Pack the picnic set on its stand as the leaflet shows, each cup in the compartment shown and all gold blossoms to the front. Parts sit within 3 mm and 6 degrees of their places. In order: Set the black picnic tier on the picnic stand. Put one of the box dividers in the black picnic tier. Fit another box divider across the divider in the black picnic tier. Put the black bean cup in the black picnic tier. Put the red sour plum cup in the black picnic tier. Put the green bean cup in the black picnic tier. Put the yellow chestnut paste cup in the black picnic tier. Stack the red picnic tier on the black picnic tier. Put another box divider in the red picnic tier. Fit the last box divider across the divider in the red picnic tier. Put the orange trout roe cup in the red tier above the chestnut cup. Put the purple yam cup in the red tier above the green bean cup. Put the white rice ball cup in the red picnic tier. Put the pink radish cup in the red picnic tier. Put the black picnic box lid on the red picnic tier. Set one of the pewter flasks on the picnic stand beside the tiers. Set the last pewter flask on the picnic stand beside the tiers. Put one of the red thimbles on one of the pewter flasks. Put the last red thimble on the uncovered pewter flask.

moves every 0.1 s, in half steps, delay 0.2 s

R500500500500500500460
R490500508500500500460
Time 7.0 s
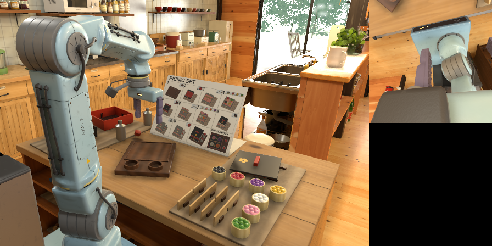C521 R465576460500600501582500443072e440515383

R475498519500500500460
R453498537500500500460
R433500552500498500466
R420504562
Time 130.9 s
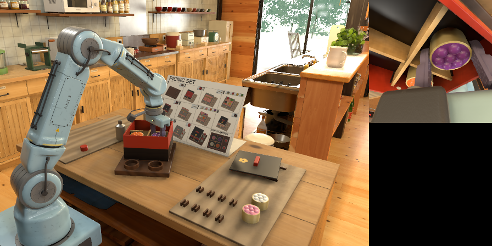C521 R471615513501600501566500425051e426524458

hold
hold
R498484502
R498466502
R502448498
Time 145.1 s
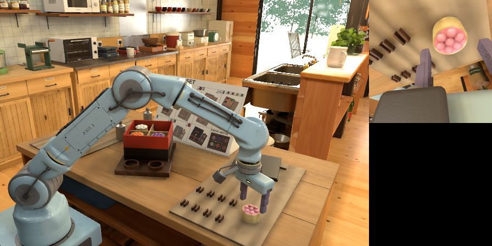C521 R544627425501600500558500419061e469546430

R502518496
R502512498498500500500
hold
hold
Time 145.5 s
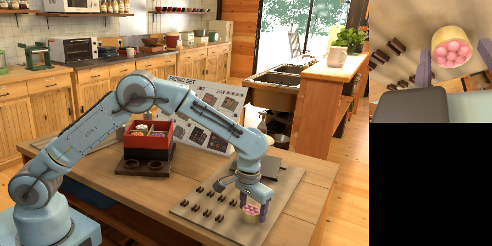C521 R545632425501600500558500419061e470548429

R500500500500500500485
R500500500
hold
hold
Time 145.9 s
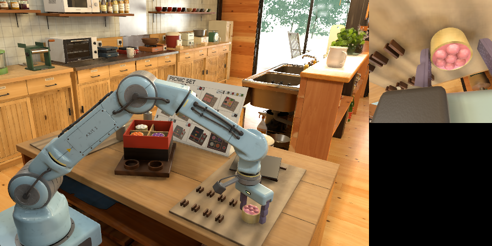C521 R545633424501600499558499419061e470548430

hold
hold
R500480502
R498458504
R490432514
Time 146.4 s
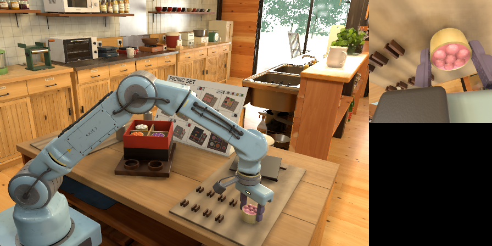C521 R545633424501600500558499419049e470547430

R483416528500498500500
R471412547
R462424561500498500500
R452436573
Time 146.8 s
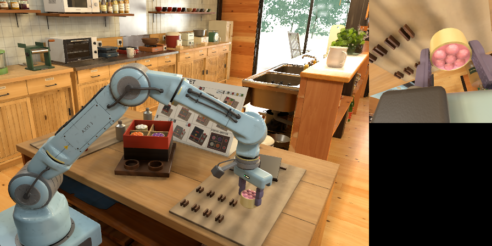C521 R542619428501600499559499419049e465542431

R450448577500498502500
R446458585
R444466586500498500500
R444472586500496500500
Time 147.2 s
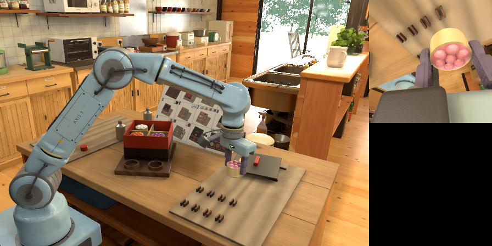C521 R533605443501600500560499420049e453533437

R444476588
R444482588500498500500
R442484588500498500500
R441486590
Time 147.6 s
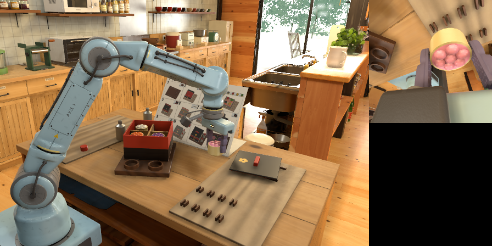C521 R520598462501600500561499421049e443527444

R444490588500498502500
R441494590500496500500
R441496590
R441498592500498500500
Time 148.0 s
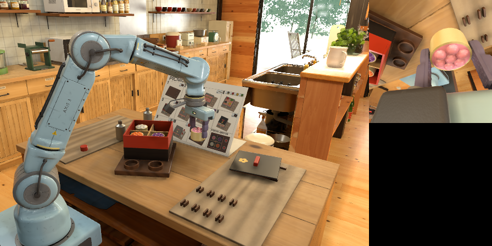C521 R507595482501600500562499422049e435524449

R443500590500498502500
R441502592
R441504592502496500500
R441510590e495508530
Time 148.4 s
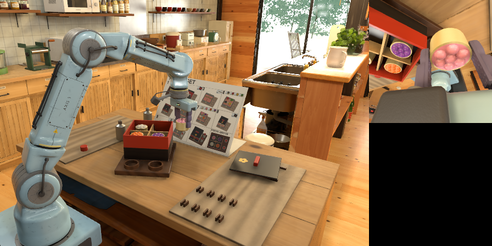C521 R492595504500600500564499423049e429524457

R444514586500498500500
R448516583
R456518571
R469520551
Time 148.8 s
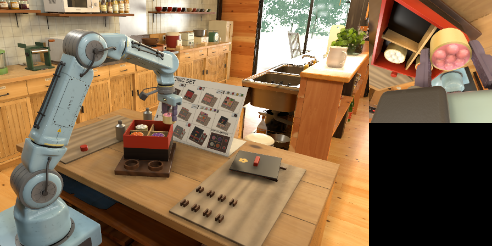C521 R480597522500600500565500424049e428526462

R481516531
R492508514
hold
hold
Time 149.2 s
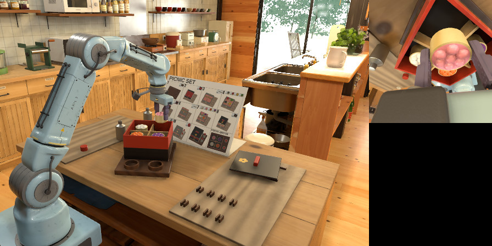C521 R473601534500600500565500424049e428528469

hold
hold
R500500498
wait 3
R502512500
R502528500
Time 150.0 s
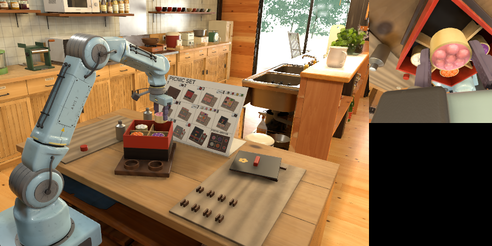C521 R473601534500600500565500424049e428528469

R502544500
R500550500
R500544500
R500536500
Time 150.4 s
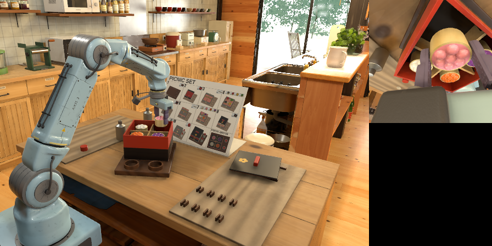C521 R473607534500600500565500424049e429529470

R500524500
R500516500500498498504
R500506500
R500502500500500500500
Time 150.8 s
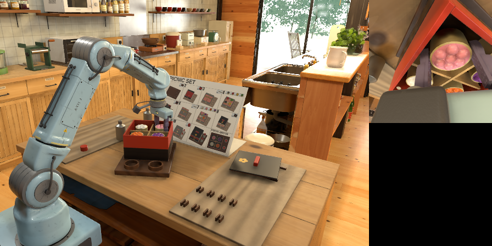C521 R473615534500600500565500424049e431531472

hold
hold
hold
R500486500
R498468502
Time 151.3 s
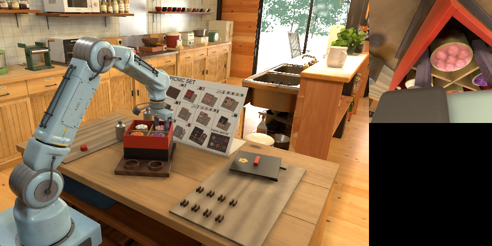C521 R473616534501600500566500425053e431531472

R498442500
R504426498500500500475
R528434489500498500500
R555456478502496498500
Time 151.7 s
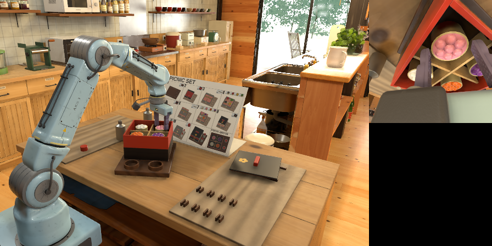C521 R473609534501600500566500425053e429530471

R577476468504494494500
R589486462506490492500
R595494461510488490500
R595498461510486490500
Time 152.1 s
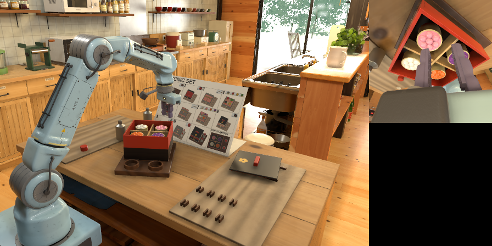C521 R483598530503600502568499426028e431529467

R593500463510486490500
R597506463512486490500
R593508463512486490500
R593508463512486488500
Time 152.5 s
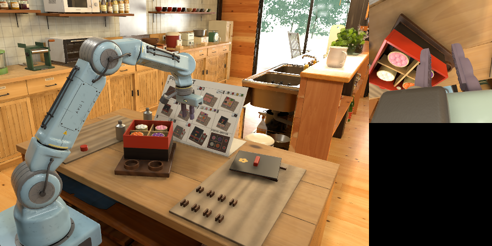C521 R507597520510599511576500435028e442532462

R593512465512486490500
R593516463512488490500
R593520463512488490500
R589522464514486492500
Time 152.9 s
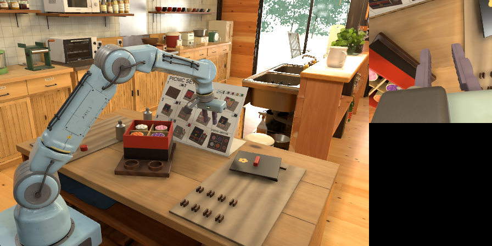C521 R525599513515597520582499443028e451536458

R591528465514486492500
R589532464512486492500
R583540468514486492500
R579548468514488492500
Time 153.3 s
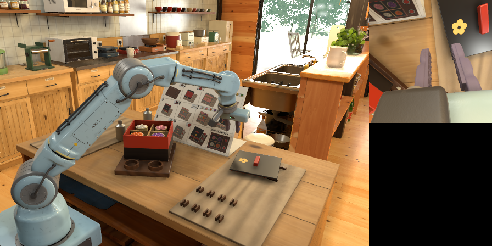C521 R546604505518593531587499451028e465546453

R565554474510490494500
R549554481508494496500
R532546487
R518534493502498498500
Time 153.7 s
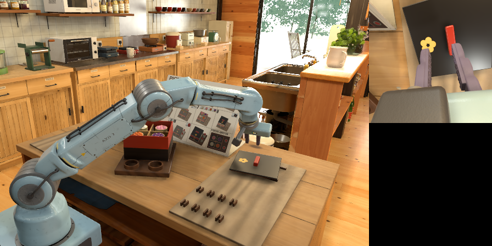C521 R564616498519589542592499461028e480563446

R506516498
hold
hold
hold
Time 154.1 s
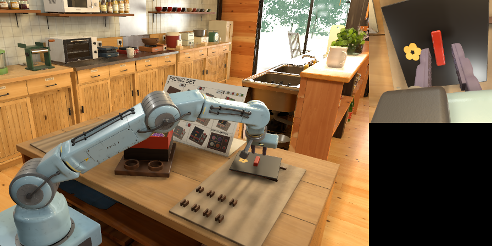C521 R568622496519588543592499462028e482567446

R500516500
R500532500500500502500
R502538498
R502534498
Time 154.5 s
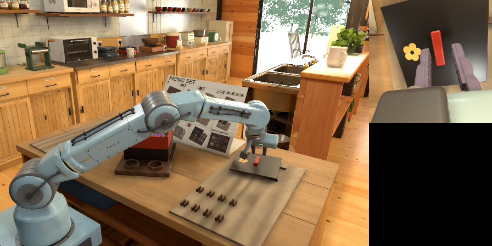C521 R568623496519588543592498462028e482567446

R502526498
R502516500
R502506500
hold
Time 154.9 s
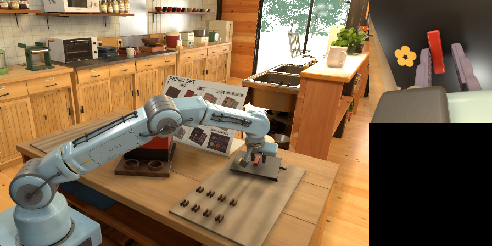C521 R568630496518588543592499462028e484570445

hold
R500500500500500500480
hold
hold
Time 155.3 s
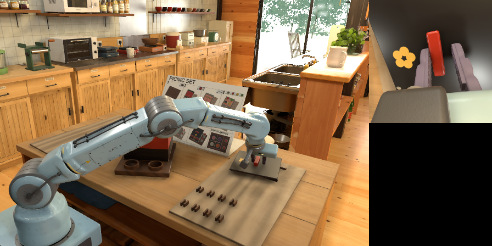C521 R568631496518588543592499462027e484570445

hold
hold
hold
hold
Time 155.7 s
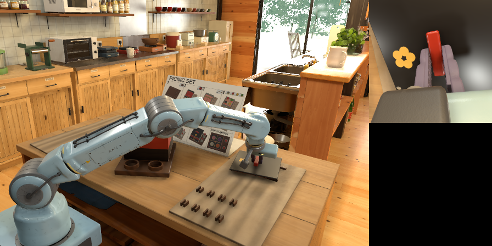C521 R568631496518588543592499462015e484570445

hold
R500482500
R500458500
R498428500
R494408502
R478400505500496500500
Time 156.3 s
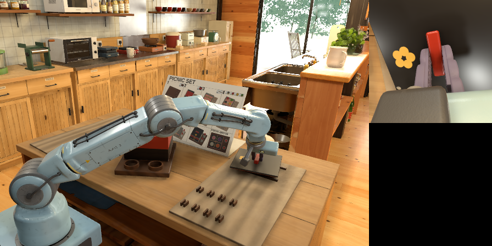C521 R568625496518588543592500462015e483568446

R458404511500494500500
R438420514500494500500
R421432518498492500500
R411446520498490500500e436420482
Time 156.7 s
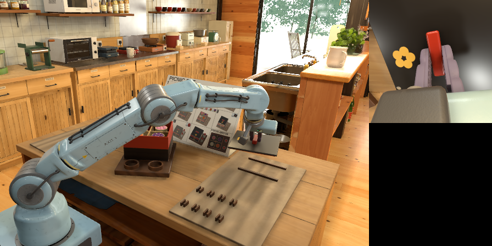C521 R562604498517588544593499464015e475556446

R405456521500490500500e433424480
R401466521500492500500e428430486
R399472523498492500500
R395476525498490500500
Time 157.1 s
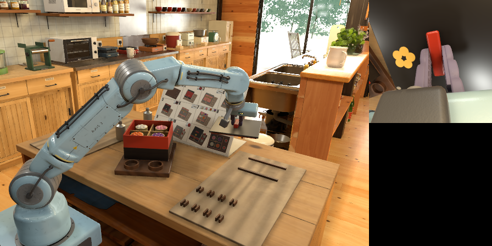C521 R544594501515588544595499470015e464542443

R397482523500490500500
R399490523500490500500
R395492525500490500500
R395496525498490500500
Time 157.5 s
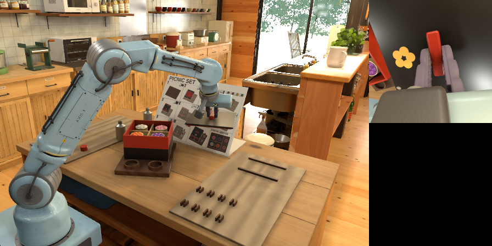C521 R522589506512589544597498476015e448530441

R397500523498490500500
R397504523500492500500
R395508523500492500500
R397516523498490498500
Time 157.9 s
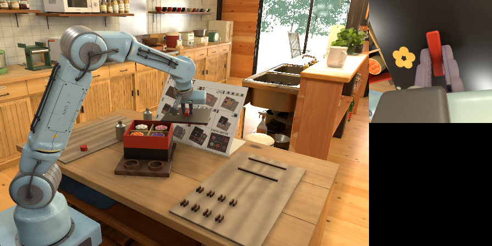C521 R499589512509589545599498484015e433522440

R403524521498490500500
R411530520500492500500
R428534516
R452530513500498500500
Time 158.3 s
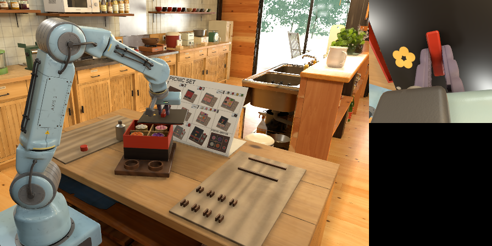C521 R476592517507589545600497491015e420518440

R474522507
R488514502
hold
hold
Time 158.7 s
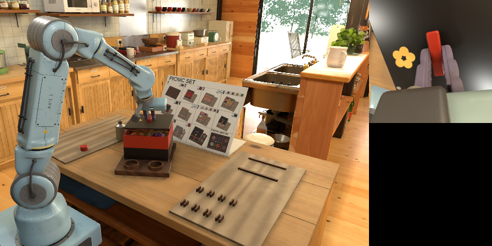C521 R465599520506589545600497493015e416517440

hold
R502510500
R502520502
R500520502
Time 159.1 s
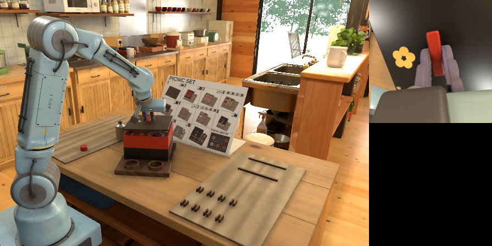C521 R464600520506589545600497493015e416517440

R498512500
R498506502
R498502504
R498502502502500502500
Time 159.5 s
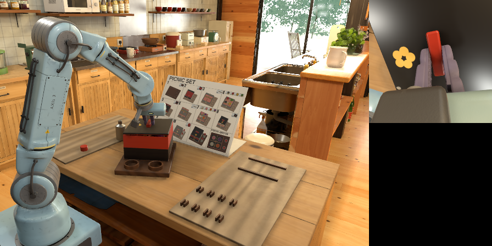C521 R464604520506589545600497493015e418517441

R500502500504500502500
R500502498504500502500
R500502498504500502500
R500504498
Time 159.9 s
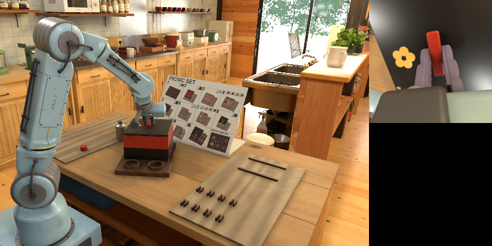C521 R464604520505588546600499492015e419518441

hold
R500504498
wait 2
R500496498
R502488498498500498500
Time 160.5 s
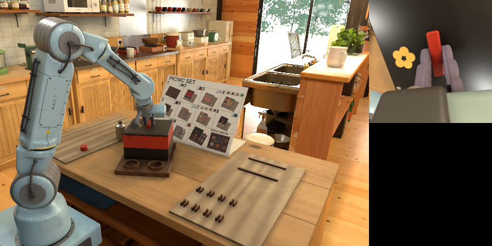C521 R464605520504588548600499492015e419518441

R502478498
R500476498
R500480498500500498500
R500486498
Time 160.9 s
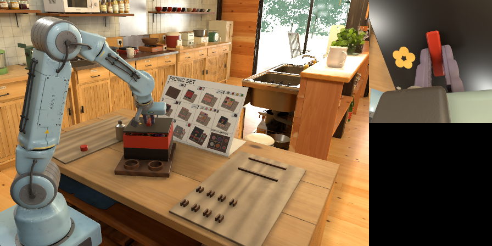C521 R464602520505588547600498492015e418517441

hold
hold
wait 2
R500510500
R500522500
